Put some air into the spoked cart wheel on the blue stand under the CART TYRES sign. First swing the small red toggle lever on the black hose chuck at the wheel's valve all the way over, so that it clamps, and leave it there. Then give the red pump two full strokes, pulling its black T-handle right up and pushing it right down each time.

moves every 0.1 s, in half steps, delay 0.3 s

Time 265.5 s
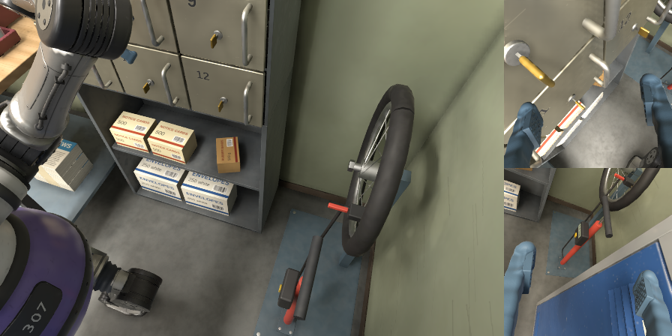C555 R450654246555553565583472452100e379692194 L425621421558575532555493417100e447559348

hold
L493496491500502500500
L483488478500506500500
L472480464502512499500
L466474450502518496496
L475470439502524496500
L489466430502528496494
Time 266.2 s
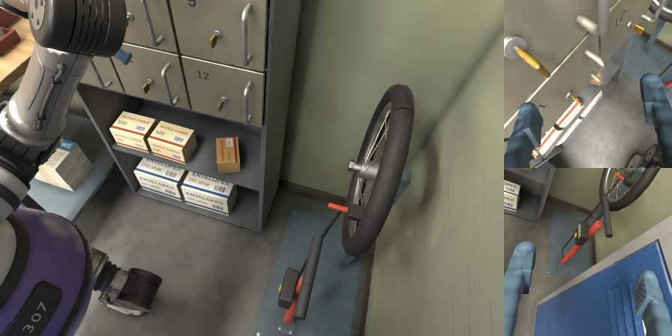C555 R450654246555553565583472452100e379692194 L422619418559574531552493415100e445558348

L514466433502532496500
L542472440502534496494e472498425
L569480449502536496500e477506422
L585488456503536495494
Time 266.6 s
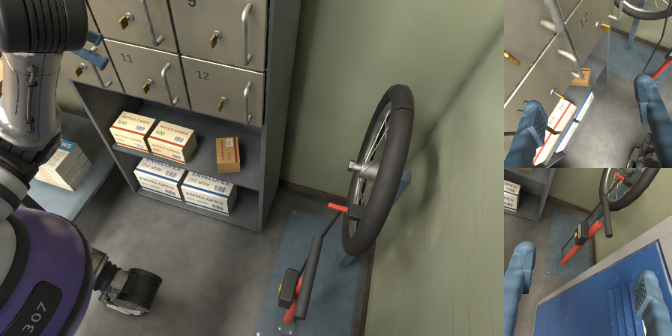C555 R450654246555553565583472452100e379692194 L418612404567571521535494407090e437553341

L597500468503536495500
L601514474502536493494
L601528477504536492500
L600538478504534492494
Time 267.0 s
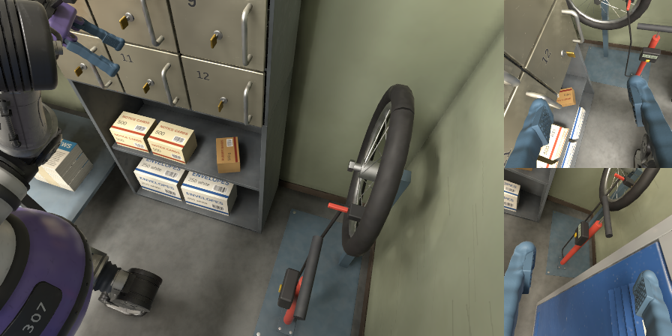C555 R450654246555553565583472452100e379692194 L433609393572569503509495401078e434555325

L597548478502530493500e530520502
L592558478503526495495e514510505
L586564476503522495500e514512502
L579568474502516496496e529528498
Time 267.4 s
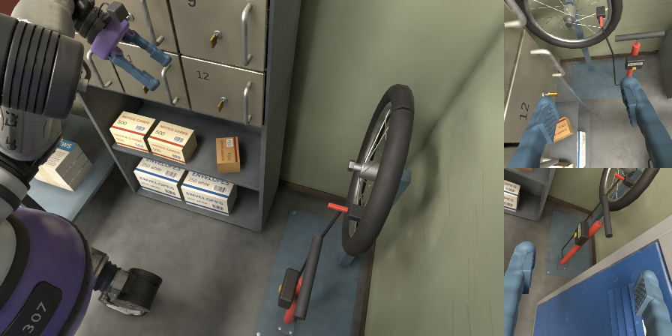C555 R450654246555553565583472452100e379692194 L456616388573566485482498402066e440560322

L576572474e537542492
L576574474500502497497e536546482
L575574472e534548478
L575574472e530550477
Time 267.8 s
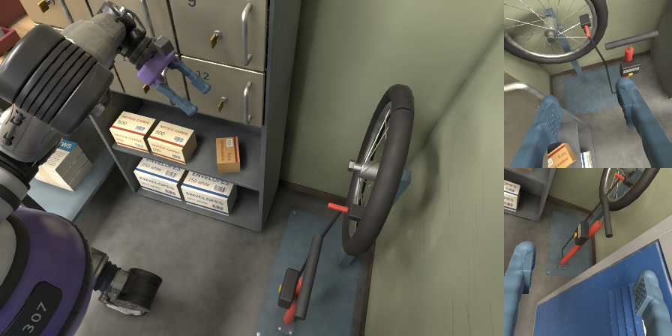C555 R450654246555553565583472452100e379692194 L474630382572565475467500405057e445564322

L577572472500498500500e527550476
L579570471500498500496e524550479
L580568473e522548480
L583564473e520548484
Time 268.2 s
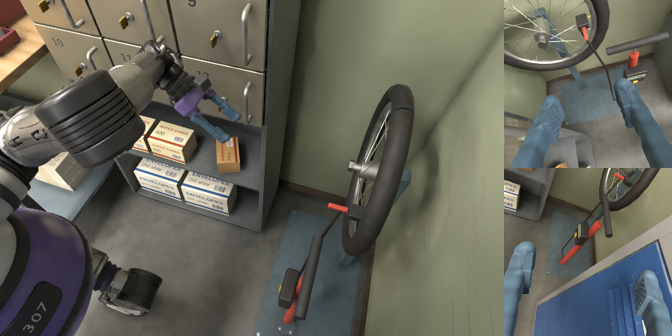C555 R450654246555553565583472452100e379692194 L491646375572564474467500406054e452575318

L586560471e517546486
L588558469e516546488
L591556470e517544492
L592554471e518544496
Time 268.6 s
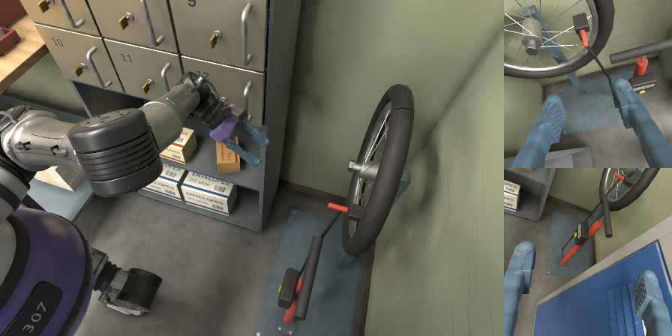C555 R450654246555553565583472452100e379692194 L509661369572564474467500406050e457585314

L586552473e518542504
L581550474
L572542479
L559534484
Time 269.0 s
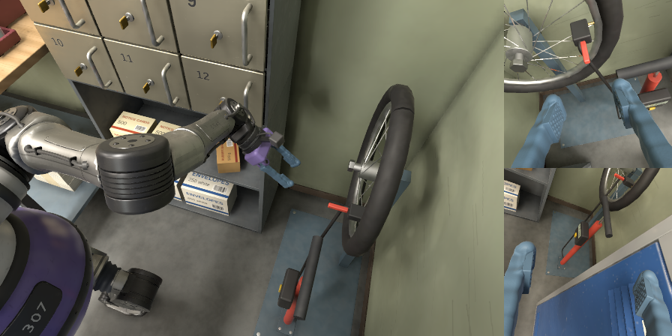C555 R450654246555553565583472452100e379691194 L529673362572565474467500406050e461595312

L538522493
L514510499
hold
hold
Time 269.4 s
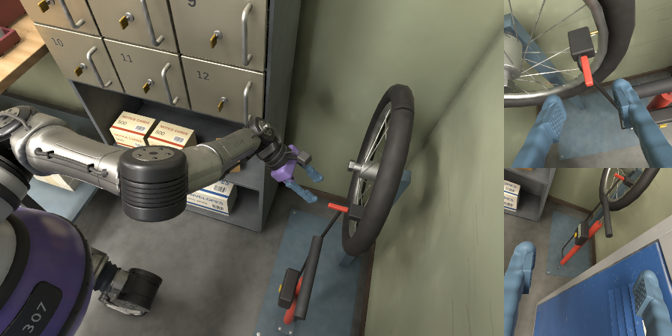C555 R450654246555553565583472452100e379692194 L543681357572565474467500406050e464604314

L501500502
hold
hold
L501500502
hold
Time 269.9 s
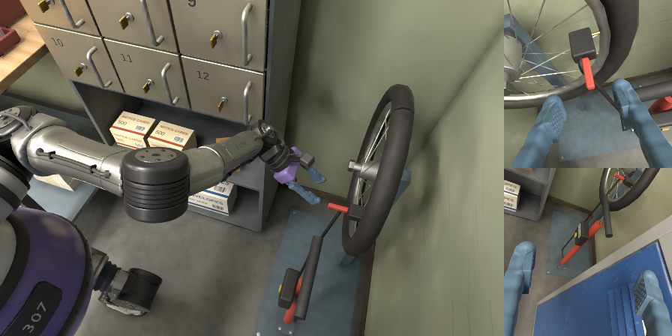C555 R450654246555553565583472452100e379691194 L544682357572564475467500405050e465605314

hold
L503504500500500500492
L518522494
L536544487500498500483e511532511
L546554484e515538519
L548554483500500500497
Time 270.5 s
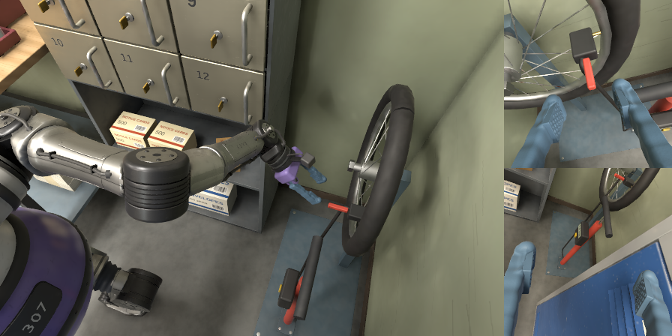C555 R450654246555553565583472452100e379691194 L545683357572564475467500405048e465605314

L536540487
L522522493
L510508497
hold
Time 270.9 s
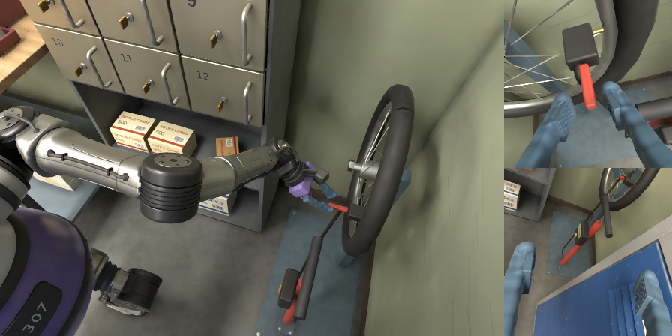C555 R450654246555553565583472452100e379692194 L554694353572565475468500405030e468614318

L500500500
L500498500500500500470
hold
hold
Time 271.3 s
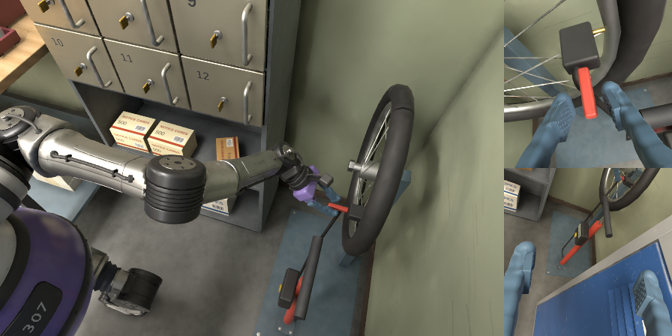C555 R450654246555553565583472452100e379692194 L556696353572564475468500405030e469617319

hold
L501498502
L503486500
L506472501
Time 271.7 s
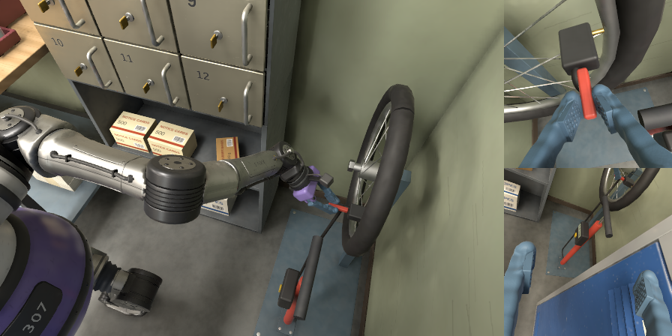C555 R450654246555553565583472452100e379692194 L556696352572564475468500405011e469617319

L513458497
L523452494
L534460491
L540470489e503490510
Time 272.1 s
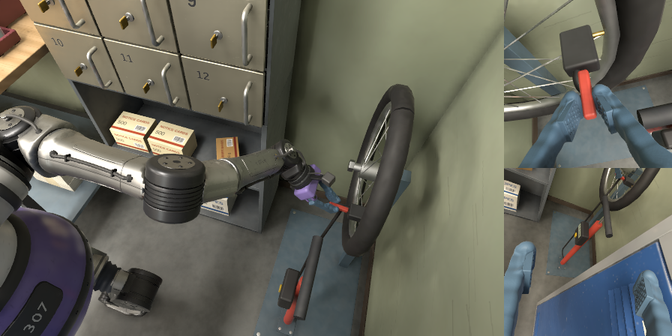C555 R450654246555553565583473452100e379692194 L557694352571566475468500405012e468615319

L543480487e505494516
L541488488
L528494493
hold
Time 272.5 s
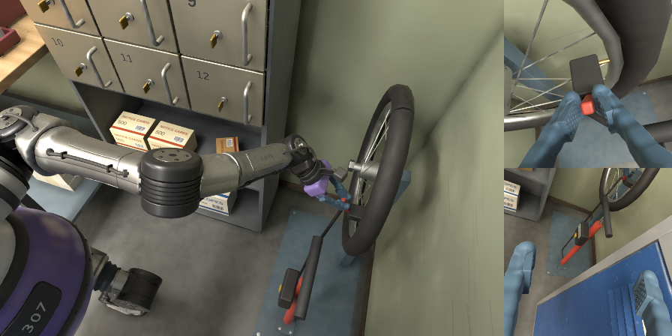C555 R450654246555553565583472452100e379691194 L563687350571566476468500405011e468612319

hold
L512496499499500496510
L507496499499500496529
hold
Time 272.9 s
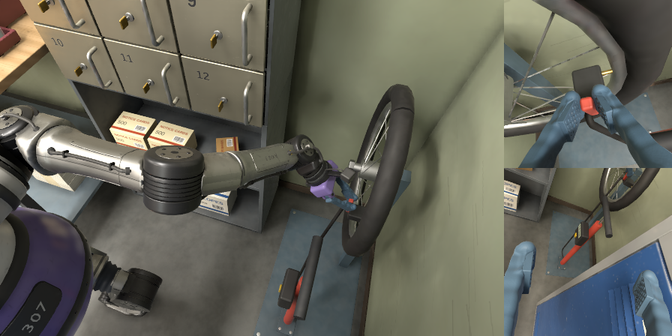C555 R450654246555553565583472452100e379691194 L565686349571566476468500405011e469613321

L504500499
hold
L496500498498498501503
L480492500494496502500
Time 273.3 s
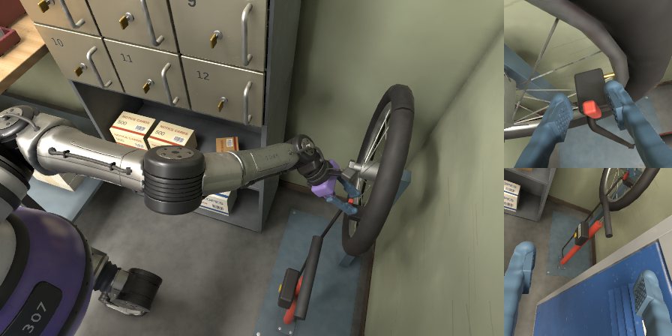C555 R450654246555553565583472452100e379691194 L566686350572565476468500405040e469612321

L465482504488492504500
L460482501482486509500
L458492498477480513505
L458500495473478514500
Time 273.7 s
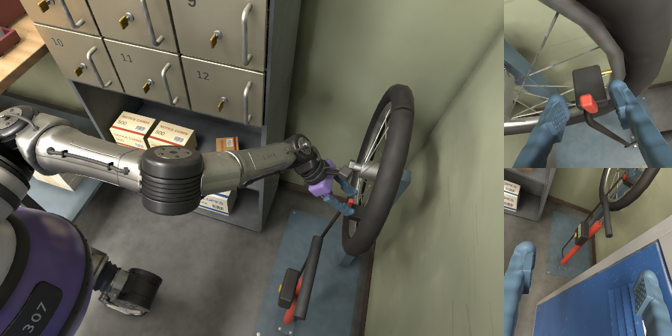C555 R450654246555553565583472452100e379691194 L563685350572565475470497405043e468611320

L460504491473478514503
L461508490473478514500e493470501
L460512488473480514500
L463514488473480514500
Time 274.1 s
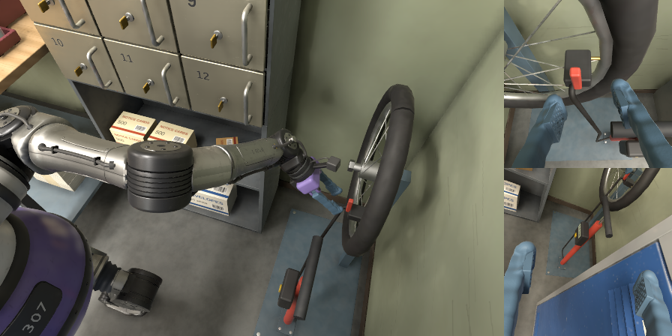C555 R450654246555553565583472452100e379691194 L554683349570566474486477404051e466604317

L465516484473478514505e495494494
L466518483473478514500
L466522483473480514500
L468524482473480514500e499498498
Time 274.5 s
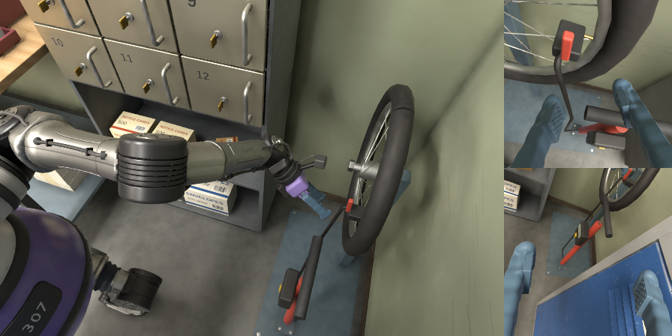C555 R450654246555553565583472452100e378691194 L545686346568568471505457410055e465599317

L470524481473478514505e496510485
L474526480473478514500e497512487
L477528480473478514500e501502502
L478530479473478514500e504504505
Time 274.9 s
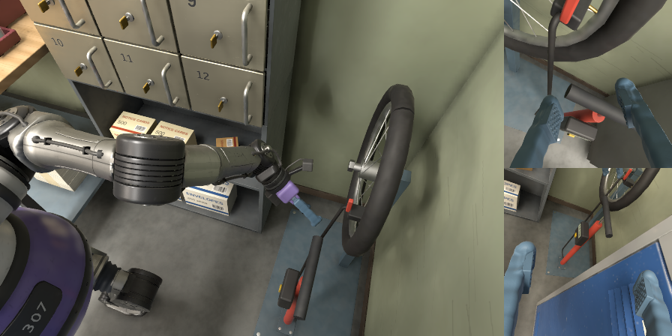C555 R450654246555553565583472452100e379691194 L538690343566568468525440424060e464598316

L481530479473480514505e502520493
L487532477473480514500e503522495
L493534475473478514503e503522495
L501534476473478514500e505526496
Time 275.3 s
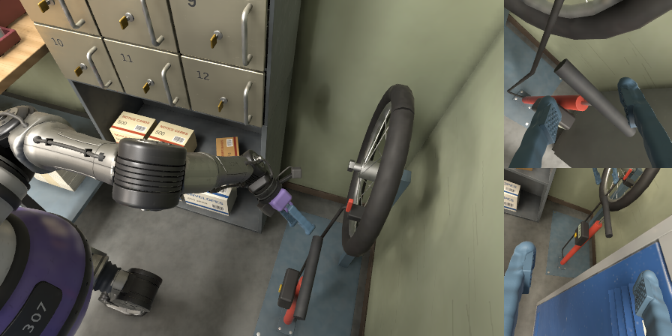C555 R450654246555553565583472452100e379691194 L533697338564568465543430443065e464599315

L508532478474480513500e504536492
L510526484480484510500e503530495
L510518490486488508500e502522496
L506508495
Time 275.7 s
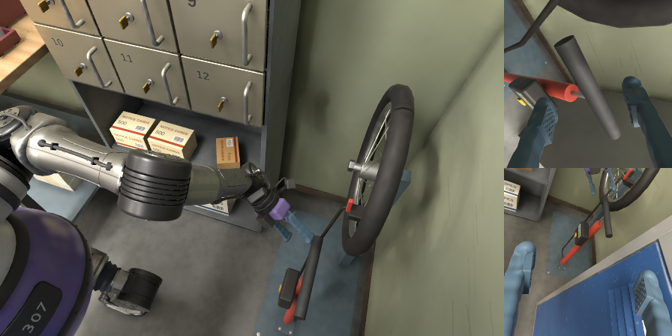C555 R450654246555553565583472452100e379691194 L532704333563567461558426467069e465605314

L502502499498498501500
hold
L500500500
hold
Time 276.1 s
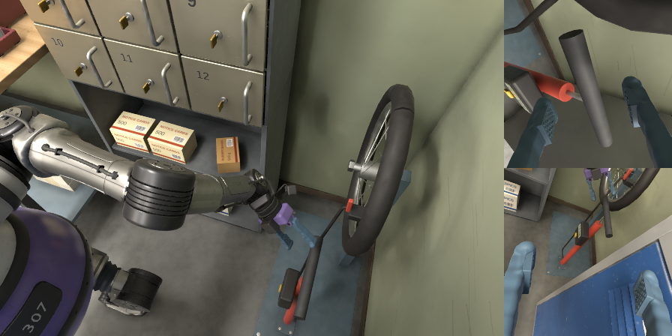C555 R450654246555553565583472452100e379692194 L534708331563567460564426478069e465610313

hold
L499500498
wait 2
L500500500
hold
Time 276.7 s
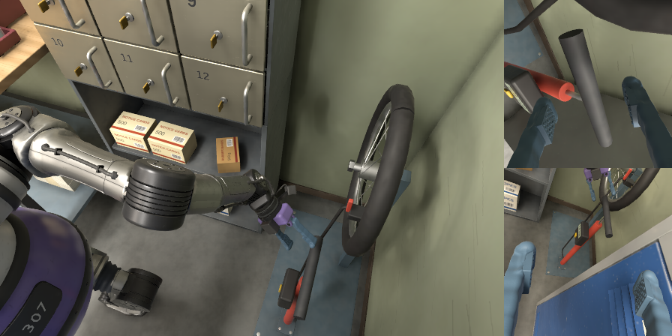C555 R450654246555553565583472452100e379691194 L533707330563567460564427478069e465610313

hold
L517520489500500500492
L534540478500500500482e506544501
L542550472e504556499
Re502498499 L542548472500500500479e502560499
L532536480
L519522488
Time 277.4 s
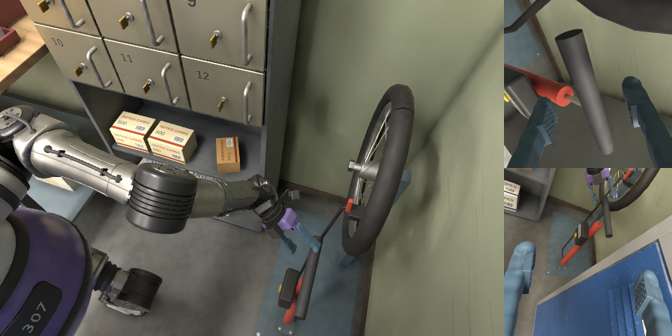C555 R450654246555553565583472452100e379691194 L537712328563567460564427478069e466615313

L509508495
hold
L500500500
L500500500499500498460
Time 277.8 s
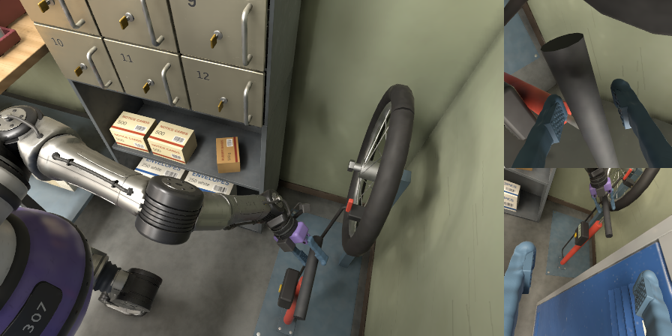C555 R450654246555553565583472452100e379691194 L544720323562567459564427478048e466624313

L500500500499500498460
L498500501500500500460
hold
L500500500500500500471
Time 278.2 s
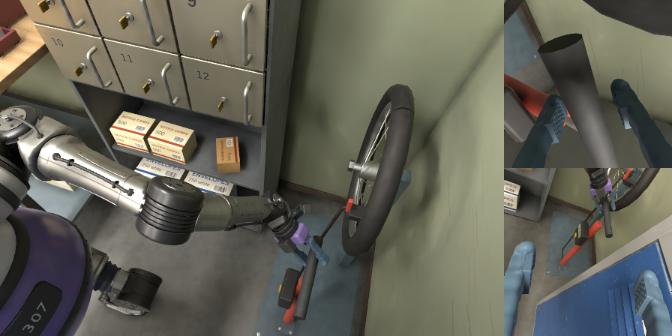C555 R450654246555553565583472452100e379691194 L545720323563566459564426479048e466625313

hold
L502494499
L502470499
L502438499
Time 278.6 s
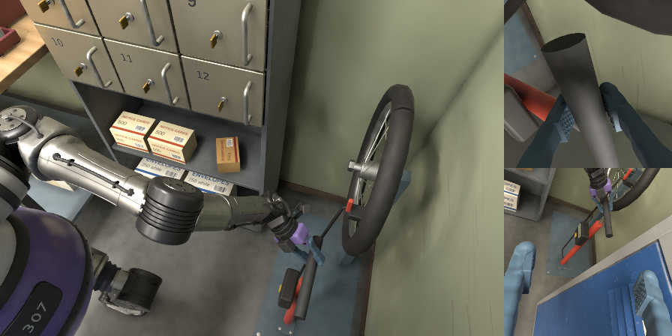C555 R450654246555553565583472452100e379691194 L544720323563566459564426479024e466625313

L502408499
L502396499
L502392499e483422488
L502392499e480422490
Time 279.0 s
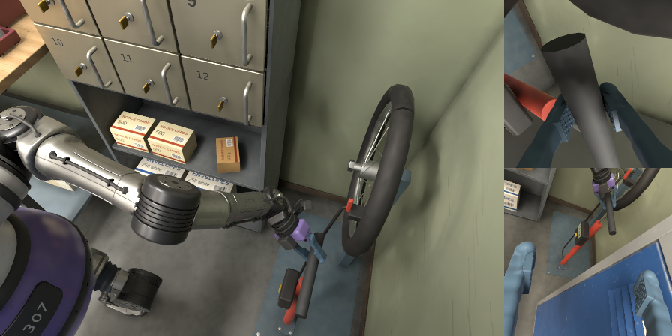C555 R450654246555553565583473452100e379691194 L544712323563567460564426479024e465620312

L502392499e475426491
L502392499
L502390499
L502390499
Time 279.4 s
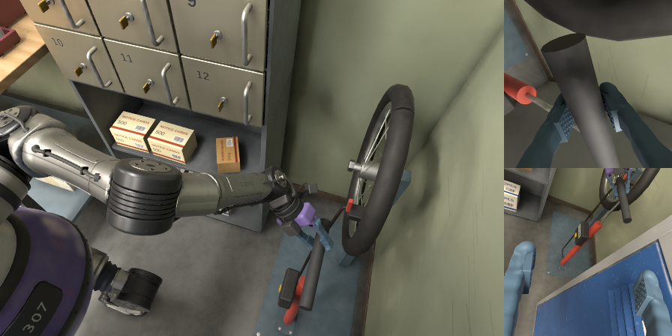C555 R450654246555553565583473452100e379691194 L544691323563567460565427479024e461604308

L502390499
L502390499e467442500
L502390499e467444503
L502390499e468450502
